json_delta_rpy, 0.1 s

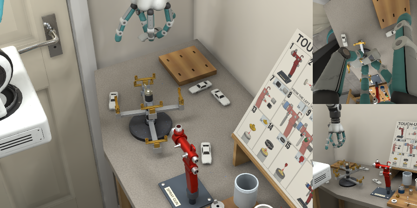R 523 138 229, -4 0 -100, 20 -98 -1, 26, tips 0 -20 147, 98 -32 141, 13 19 146, -12 17 147, -89 -29 145. Base. Camera 68 -989 1030, 28 70 -66, 91 -41 -4

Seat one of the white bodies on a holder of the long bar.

{"arm": {"position": {"x": -14.1, "y": -5.6, "z": -11.5}, "rotation": {"roll": 0.0, "pitch": 0.2, "yaw": -7.2}, "grip": 0.07}}
